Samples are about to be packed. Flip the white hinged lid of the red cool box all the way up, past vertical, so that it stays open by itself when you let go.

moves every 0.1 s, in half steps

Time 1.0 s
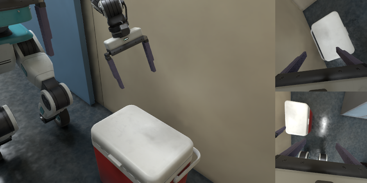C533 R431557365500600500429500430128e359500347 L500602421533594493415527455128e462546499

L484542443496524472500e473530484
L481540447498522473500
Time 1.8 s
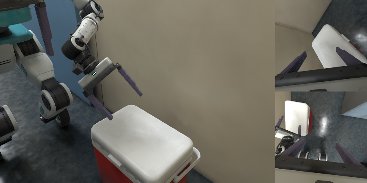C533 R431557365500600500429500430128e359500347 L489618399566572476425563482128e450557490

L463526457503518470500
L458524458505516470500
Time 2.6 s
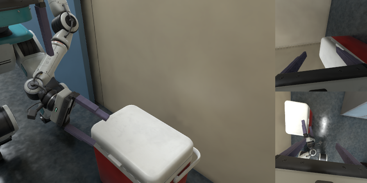C533 R431557365500600500429500430128e359500347 L468628378585541466459591509128e427562465

L466512468512508484500
L482508481508504492500
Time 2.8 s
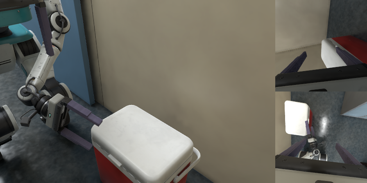C533 R431557365500600500429500430128e359500347 L465629375586538466465593513128e420561459

L494502492503502497500
hold
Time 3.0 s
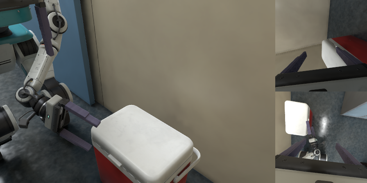C533 R431557365500600500429500430128e359500347 L464629374586537466466593514128e418560457

hold
L500502500
R500504500 L500506500e504502499
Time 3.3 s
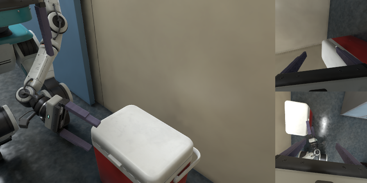C533 R431557365500600500429500430128e359500347 L464629374586537466466593514128e418560457

R500518500e500516500 L500518500e506514499
R500534500e500532500 L500534500e504532501
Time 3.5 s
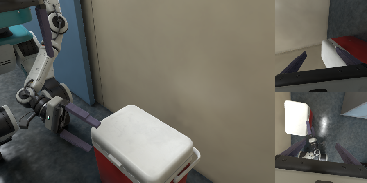C533 R431559365500600500429500430128e359502347 L464631374586537465466593514128e418561457

R500544500e500544500 L500546500e498542500
R500552500e500550500 L500552500e491542496
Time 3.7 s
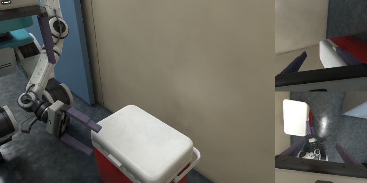C533 R431564365500600500429500430128e359506347 L464636374586537466466593514128e418566457

R500552500e500548500 L500552500e489540493
R500544500e500542500 L498546500e496540499
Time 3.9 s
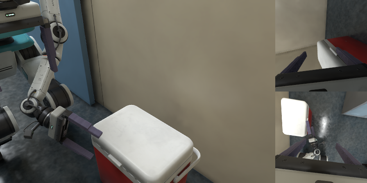C533 R431570365500600500429500430128e359512347 L464642374586537466466593514128e417570456

R500540500e500540500 L500540500e503542503
R500540500e500542500 L500540500e503542503
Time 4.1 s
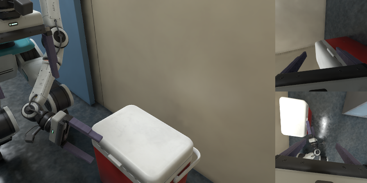C533 R431574365500600500429500430128e359517347 L464647374586537465465593514128e417575456

R500534500e500538500 L500534500e509544506
R500520500e502526500 L500522500e514536511
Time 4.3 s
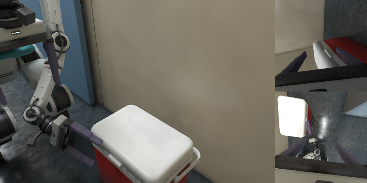C533 R431579365500600500429500430128e359521347 L464651374586537466466593514128e418580456

Le509516506
hold
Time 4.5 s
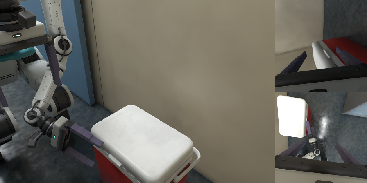C533 R431579365500600500429500430128e359522347 L464652374586537466465593514128e419583457

hold
L500500500
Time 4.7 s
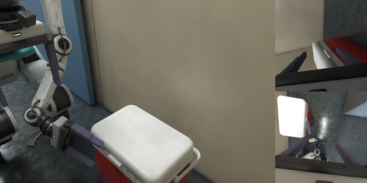C533 R431579365500600500429500430128e359522347 L464651374586537466465593514128e419582457

hold
L510502502
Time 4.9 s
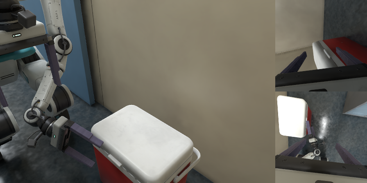C533 R431579365500600500429500430128e359522347 L464651374586537466465593514128e419582457

L531502507
L549502511
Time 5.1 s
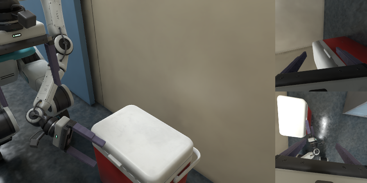C533 R431579365500600500429500430128e359522347 L468652375586537466466593514128e421582458

L551502512500500502500
L545502510
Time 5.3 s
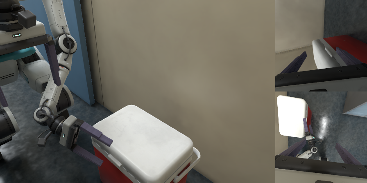C533 R431579365500600500429500430128e359522347 L473652376586538466465593514128e424582459

L535502510
L523500507
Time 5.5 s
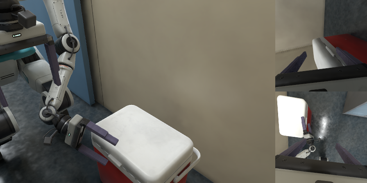C533 R431579365500600500429500430128e359522347 L477652377586538466465593514128e427582461

L514500503
L508496502
